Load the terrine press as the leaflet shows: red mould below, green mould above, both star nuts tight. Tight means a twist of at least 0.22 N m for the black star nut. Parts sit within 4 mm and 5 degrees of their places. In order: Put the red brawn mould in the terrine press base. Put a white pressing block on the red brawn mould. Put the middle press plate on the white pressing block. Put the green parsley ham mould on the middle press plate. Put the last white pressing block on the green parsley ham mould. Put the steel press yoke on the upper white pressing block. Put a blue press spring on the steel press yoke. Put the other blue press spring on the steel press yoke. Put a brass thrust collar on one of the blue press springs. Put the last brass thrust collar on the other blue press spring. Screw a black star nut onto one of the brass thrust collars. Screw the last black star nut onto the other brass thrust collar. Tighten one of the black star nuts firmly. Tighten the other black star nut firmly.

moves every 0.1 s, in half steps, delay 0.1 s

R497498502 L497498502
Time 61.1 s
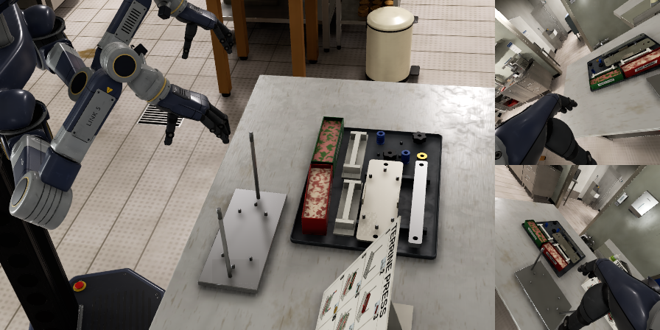C540 R456704521500600500599500512096t515488623i521606624m504606625r487607622l472604602e385700475 L455715628500600500401500488096t515512623i521394624m504394625r487393622l472396602e386711586

hold
L499496506498496497500
L504490509497492492500e510510507
L509484516494488489500e516512511
L514478522491482484500e519514515
L515470526488478481500e523518517
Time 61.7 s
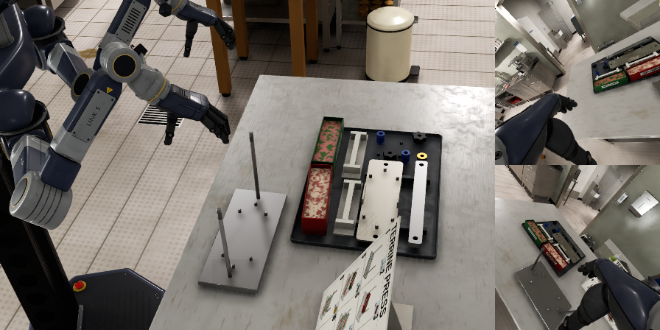C540 R456704521500600500599500512096t515488623i521606624m504606625r487607622l472604602e385700475 L457713629505600498402504483096t515512623i521394624m504394625r487393622l472396602e388712587

L517464529486474475500e524522522
L519456531484472472500e527524525
L518450534480470467500e533530533
L518446534478470464500e535538536
L519438531477472460500e534534542
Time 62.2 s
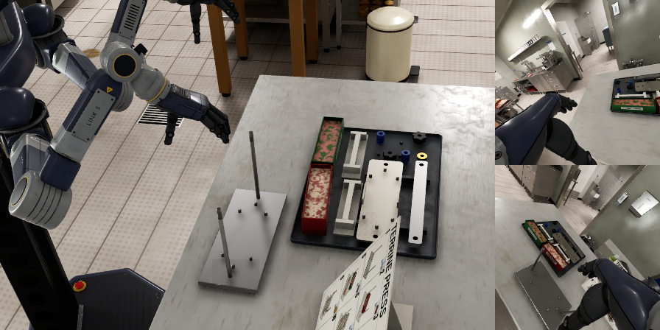C540 R456704521500600500599500512096t515488623i521606624m504606625r487607622l472604602e385700475 L463703637530594488413523457096t515512623i521394624m504394625r487393622l472396602e395719593

L515432526474474457500e534536547
L509432521473478455500e532542551
L505432514470482455500e531544557
L501432502469488453500e529544564
L497438490469496456500e526546571
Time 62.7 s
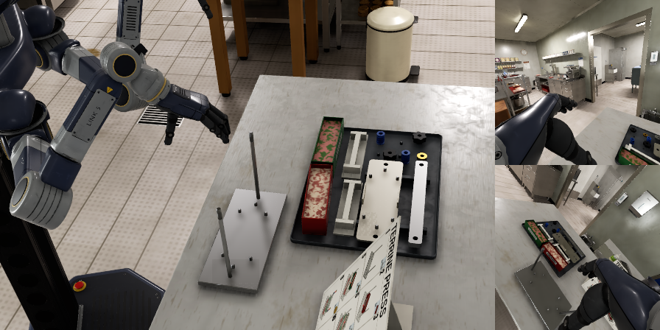C540 R456704521500600500599500512096t515488623i521606624m504606625r487607622l472604602e385700475 L469683642569570479439539431096t515512623i521394624m504394625r487393622l472396602e405729607

L494448479467504460500e523546576
L490458467465510461500e514548575
L487470460467516467500e512548584
L483482468485516477500e511536600
L481494492511510489500e513518609
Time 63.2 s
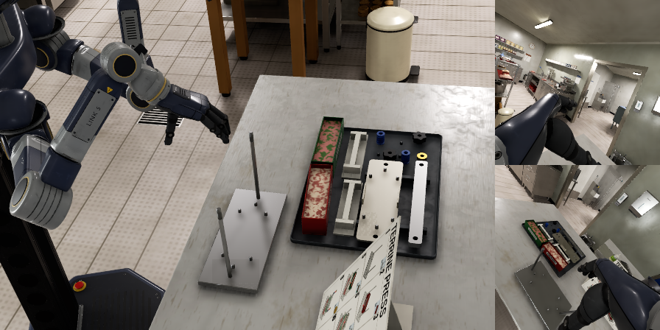C540 R456704521500600500599500512096t515488623i521606624m504606625r487607622l472604602e385700475 L469669634586531460451537421096t515512623i521394624m504394625r487393622l472396602e410741628

L484506512530504497500e510504611
L487518520540500502500e502498612
L491532522542498508500e492494612
L495546524541496514500e484494611
L497558530539496518500e476494607
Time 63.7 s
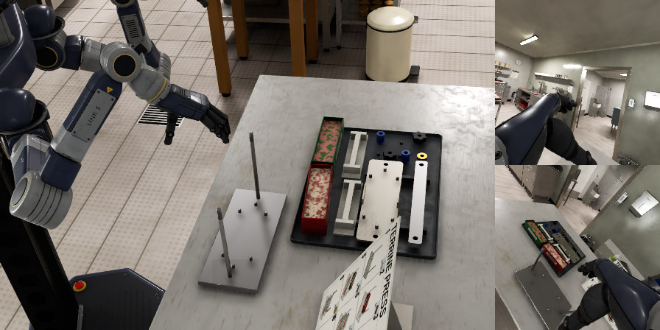C540 R456704521500600500599500512096t515488623i521606624m504606625r487607622l472604602e385700475 L466673635586539466449557436096t515512623i521394624m504394625r487393622l472396602e411743658

L497570535537496522500e469496597
L496578541534496524500e461496590
L494582545531494527500e456494587
L491586547529494528500e453492576
L486586548526494531500e452494569
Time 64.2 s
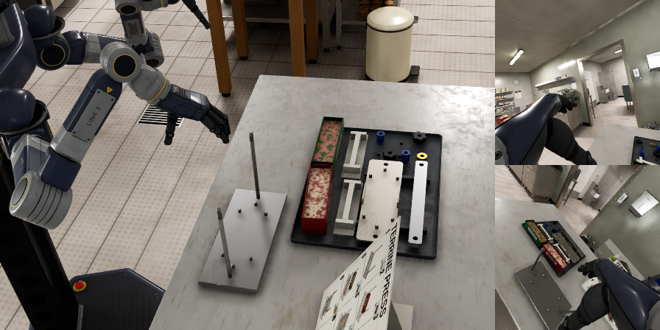C540 R456704521500600500599500512096t515488623i521606624m504606625r487607622l472604602e385700475 L465694645575565488438564454096t515512623i521394624m504394625r487393622l472396602e401741685

L483584551522494531500e452494562
L479580551517494529500e451494555
L476574548516494528500e452496549
L474566545512496526500e456494538
L473558541510496523500e460494530
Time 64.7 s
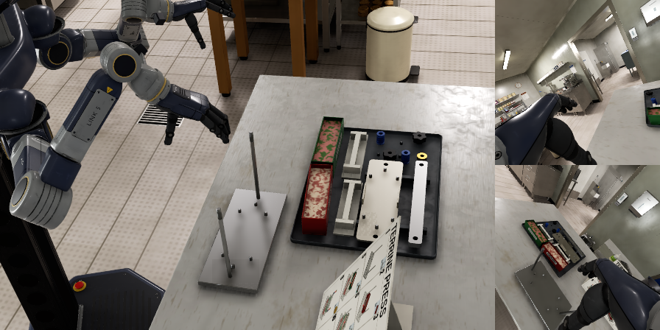C540 R456704521500600500599500512096t515488623i521606624m504606625r487607622l472604602e385700475 L460718660555584507424553462096t515512623i521394624m504394625r487393622l472396602e387740701

L476552534509496521500e467496526
L478542527506496518500e475494519
L481532522505496514500e479494516
L485522517504498509500e484498509
L489512509502500506500e492500503
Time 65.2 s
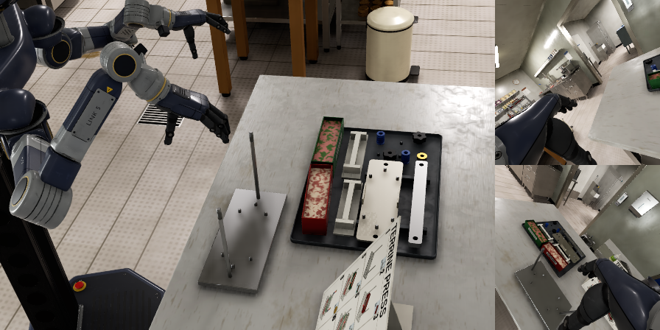C540 R456704521500600500599500512096t515488623i521606624m504606625r487607622l472604602e385700475 L453732669538591515417541462096t515512623i521394624m504394625r487393622l472396602e378739708

Le498500501
hold
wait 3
L497498502
L496498501
hold
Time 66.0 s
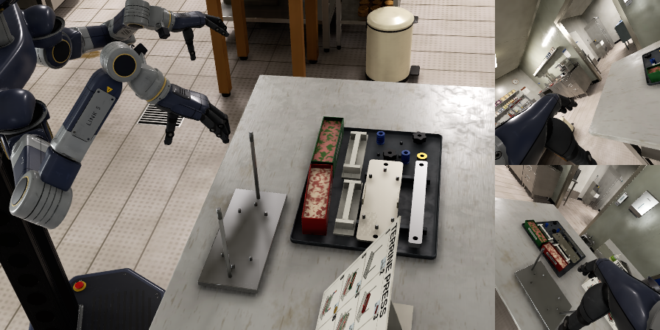C540 R456704521500600500599500512096t515488623i521606624m504606625r487607622l472604602e385700475 L452733670536592516416539463096t515512623i521394624m504394625r487393622l472396602e377739709

hold
L498498501
hold
Le494474512
Le485446527
Le480432530
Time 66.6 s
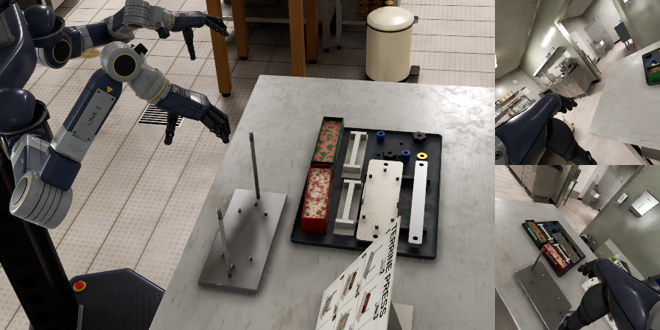C540 R456704521500600500599500512096t515488623i521606624m504606625r487607622l472604602e385700475 L452733670536592516416539463096t515512623i521394624m504394625r487393622l472396602e376736710

Le481430525
Le482428519
Le479426519
Le481424512
Le483436508
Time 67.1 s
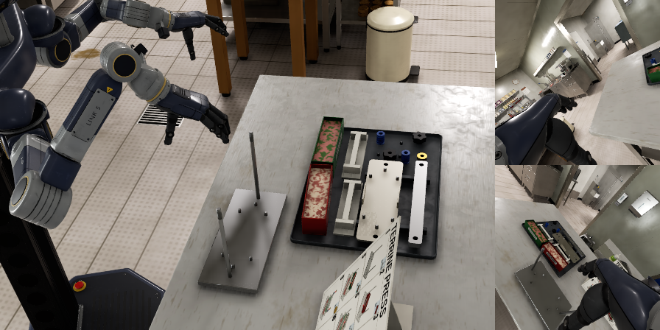C540 R456704521500600500599500512096t515488623i521606624m504606625r487607622l472604602e385700475 L452733670536592516416539463096t515512623i521394624m504394625r487393622l472396602e371717717

hold
hold
Le500496500
hold
hold
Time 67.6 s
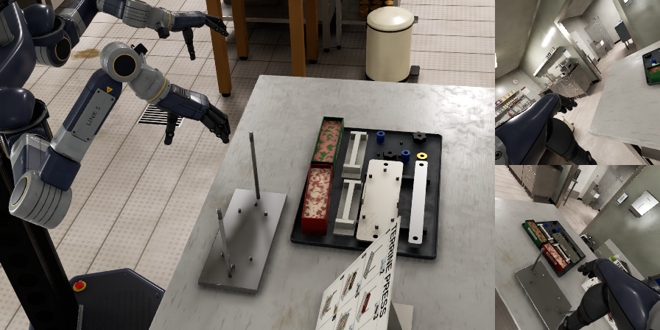C540 R456704521500600500599500512096t515488623i521606624m504606625r487607622l472604602e385700475 L452733670536592516416539463096t515512623i521394624m504394625r487393622l472396602e368708718

Re510510503
Re526528508
Re541540514
Re547546519
Re539536518
